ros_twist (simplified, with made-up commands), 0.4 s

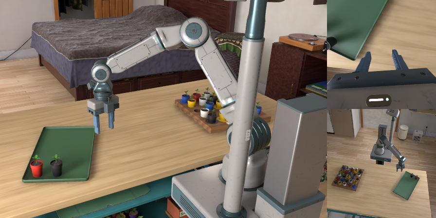R 454 356 134, -1 -1 -100, 28 -96 0, 53. Base. Camera -780 771 779, 81 -44 -40, -46 -89 3

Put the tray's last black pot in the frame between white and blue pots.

twist: {linear: {x: -0.053, y: 0.238, z: -0.006}, angular: {x: 0.01, y: 0.00, z: 0.12}}
gripper: {position: 0.053}
cmd_vel: {linear: {x: 0.000, y: 0.000}, angular: {z: 0.000}}
